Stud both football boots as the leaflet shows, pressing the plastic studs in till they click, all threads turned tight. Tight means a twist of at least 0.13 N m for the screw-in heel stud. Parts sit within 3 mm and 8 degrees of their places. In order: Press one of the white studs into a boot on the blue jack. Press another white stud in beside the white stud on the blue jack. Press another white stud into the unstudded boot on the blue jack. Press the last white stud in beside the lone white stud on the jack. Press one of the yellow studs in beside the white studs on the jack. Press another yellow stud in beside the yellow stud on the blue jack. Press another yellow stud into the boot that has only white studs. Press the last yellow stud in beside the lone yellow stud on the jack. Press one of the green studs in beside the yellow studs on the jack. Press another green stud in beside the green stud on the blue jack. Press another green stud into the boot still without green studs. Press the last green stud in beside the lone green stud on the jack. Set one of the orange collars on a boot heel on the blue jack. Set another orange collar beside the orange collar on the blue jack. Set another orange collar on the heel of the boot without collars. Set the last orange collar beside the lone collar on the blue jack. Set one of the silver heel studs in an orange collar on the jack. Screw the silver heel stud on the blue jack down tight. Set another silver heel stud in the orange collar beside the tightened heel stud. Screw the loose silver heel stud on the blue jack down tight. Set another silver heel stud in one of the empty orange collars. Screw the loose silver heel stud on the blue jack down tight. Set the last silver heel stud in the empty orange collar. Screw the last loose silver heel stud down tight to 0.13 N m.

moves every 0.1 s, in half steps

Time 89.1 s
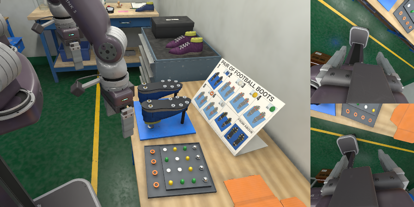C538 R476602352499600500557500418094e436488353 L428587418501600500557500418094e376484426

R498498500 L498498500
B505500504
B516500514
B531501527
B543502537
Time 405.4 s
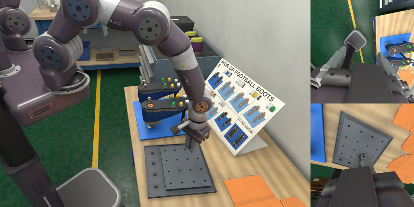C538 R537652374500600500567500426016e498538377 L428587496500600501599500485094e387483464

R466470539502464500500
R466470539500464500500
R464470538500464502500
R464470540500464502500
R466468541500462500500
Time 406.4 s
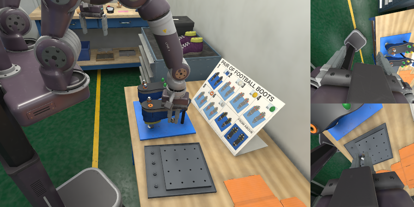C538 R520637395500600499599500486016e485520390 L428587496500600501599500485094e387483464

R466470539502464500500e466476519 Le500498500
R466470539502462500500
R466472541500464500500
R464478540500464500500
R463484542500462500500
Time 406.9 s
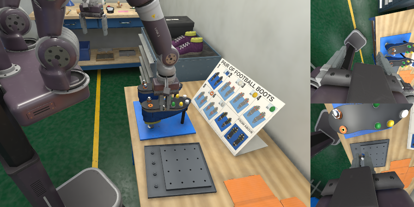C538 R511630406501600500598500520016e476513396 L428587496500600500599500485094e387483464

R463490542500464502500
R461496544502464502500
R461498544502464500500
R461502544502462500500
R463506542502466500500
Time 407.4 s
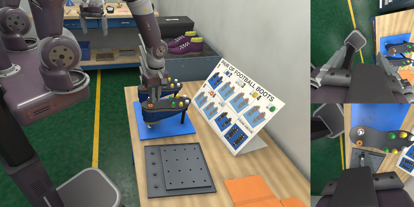C538 R502630419500600500585500552016e471512402 L428587496500600500599500485094e387483464

R468512537500472500500
R480520522500482500500
R491524507
R498516500502498500500
hold
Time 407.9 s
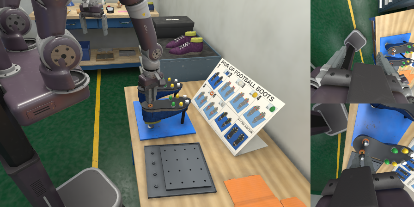C538 R498634423500600500579500562016e471515407 L428587496500600500599500485094e387483464

hold
hold
hold
R498500500
hold
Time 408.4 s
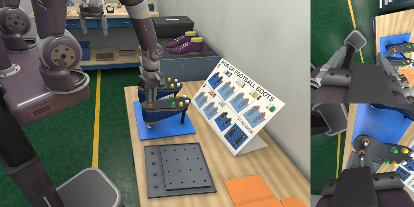C538 R498635423500600500579500562016e471515407 L428587496500600500599500485094e387483464

hold
hold
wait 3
R498504498
R498508498
R498510498
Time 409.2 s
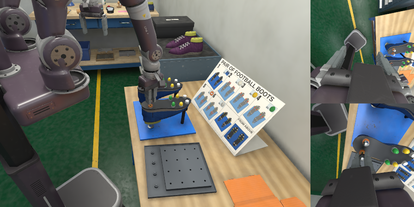C538 R498636423500600500579500562016e472516407 L428587496500600500599500485094e387483464

R496512500
R496510500
R498508498
R498506498
R498506500
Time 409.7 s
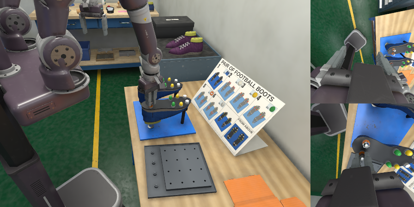C538 R498639423500600500579500562016e473518408 L428587496500600500599500485094e387483464

hold
hold
R498500498500544500500
R498500498500586500500
R498500498500602500500
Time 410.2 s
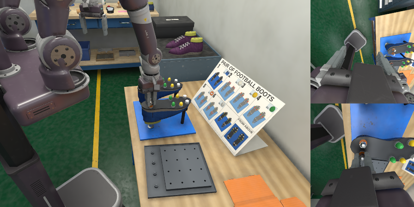C538 R498639423500600500590500543016e473518408 L428587496500600500599500485094e387483464

R498500498500602500500
R498500498500602500500
R498500498500600502500e496504498 Le500498500
R498500498502602502500
R498500498502602500500
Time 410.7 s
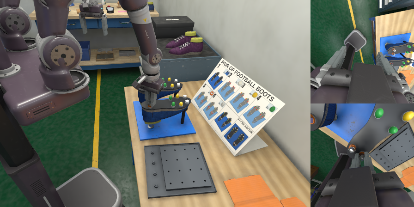C538 R498639423500600500582500443016e473518408 L428587496500600500599500485094e387483464

R498500498500602500500
R498500498500602500500
R498500498500604500500
R498500498500602500500
R498500498502602500500
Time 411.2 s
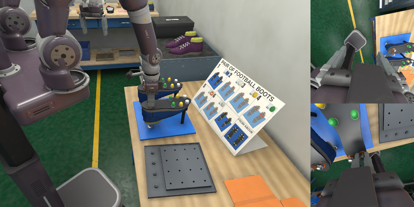C538 R498639423500600500501500400016e473518408 L428587496500600500599500485094e387483464

R498500498502602500500
R498500498500602500500
R498500498500600500500
R498500498502602500500
R498500498502602500500
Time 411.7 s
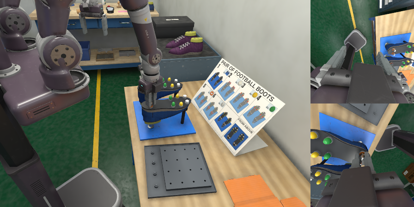C538 R498639423500600500419500441016e474518408 L428587496500600500599500485094e387483464

R498500498500604500500e496504498 Le502500500
R498500498500602500500
R498500500502602500500
R498500500500602500500
R498500500500602500500
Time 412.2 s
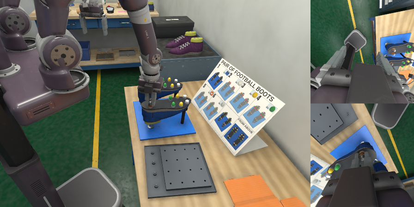C538 R498639423500600500405500532016e473518408 L428587496500600500599500485094e387483464

R498500498500596500500
R498500498500560500500
R498500498500522500500
hold
hold
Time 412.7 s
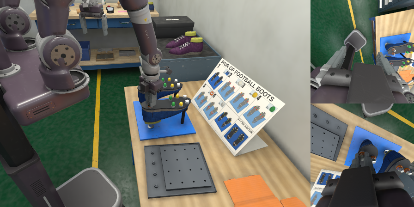C538 R498639423500600500430500572016e473518408 L428587496500600500599500485094e387483464

R498500500500498500510
R498500500500498500508
hold
hold
R498496498500492500500
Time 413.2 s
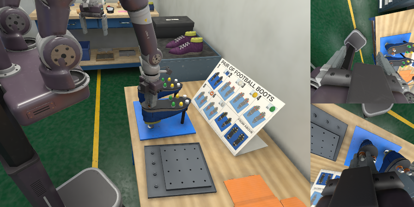C538 R498639423500600500430500571024e474518408 L428587496500600500599500485094e387483464

R498496498500454500500
R498496498500416500500
R498496500500398500500
R498496500500392500500
R498496500500390498500
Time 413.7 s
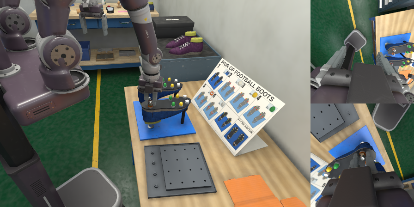C538 R498639423500600499400500507024e474518408 L428587496500600500599500485094e387483464

R498496500500390498500e496500496
R498496500500392500500
R498496498500392500500
R500496498500394500500
R500498500500394500500
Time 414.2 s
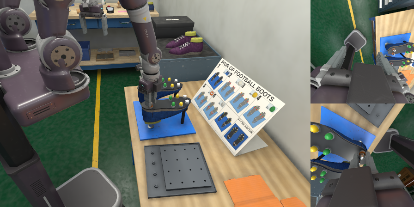C538 R498638423500600500441500419024e473517408 L428587496500600500599500485094e386484464

R498498500500394500500
R496498498500392500500
R496498498500390500500
R498498500500392500500
R498498500498394500500
